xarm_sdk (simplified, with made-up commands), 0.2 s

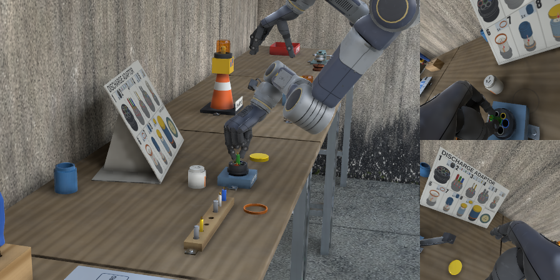R 495 -164 1190, 0 0 -100, 100 0 0, 96, tips 15 -12 123, 21 106 124, 4 106 125, -13 107 122, -28 104 102. L 508 39 940, 0 1 -100, -64 -76 0, 0, tips 15 -35 124, 16 -57 126, 7 -44 66, -10 -42 59, -22 -41 54. Base. Camera -190 1706 1494, 41 -87 -27, -90 -43 1
right.set_servo_cartesian([494.7, -163.7, 1190.4, -179.9, -0.1, 89.9])
right.set_gripper_position(850)
right.move_thumb(14.9, -12.0, 123.1)
right.move_index(21.1, 105.6, 124.2)
right.move_middle(3.9, 106.3, 125.3)
right.move_ring(-12.6, 106.7, 121.6)
right.move_little(-28.2, 104.3, 102.2)
left.set_servo_cartesian([508.2, 38.8, 940.1, -179.9, 0.4, -40.1])
left.set_gripper_position(2)
left.move_thumb(15.5, -35.4, 123.9)
left.move_index(16.2, -57.1, 126.1)
left.move_middle(6.8, -44.0, 65.6)
left.move_ring(-10.2, -41.6, 59.1)
left.move_little(-21.8, -40.5, 53.6)
base.move(0.0, 0.0, 0.0)

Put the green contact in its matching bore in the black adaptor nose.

right.set_servo_cartesian([494.5, -163.6, 1190.5, -180.0, -0.1, 89.9])
left.set_servo_cartesian([508.6, 38.6, 931.0, -179.9, 0.3, -40.1])
left.set_gripper_position(0)
left.move_thumb(16.5, -40.7, 122.3)
left.move_index(17.0, -51.4, 124.5)
left.move_middle(6.7, -44.1, 65.1)
left.move_ring(-10.1, -42.0, 58.5)
left.move_little(-21.2, -40.6, 53.3)
base.move(-0.1, 0.0, 0.0)
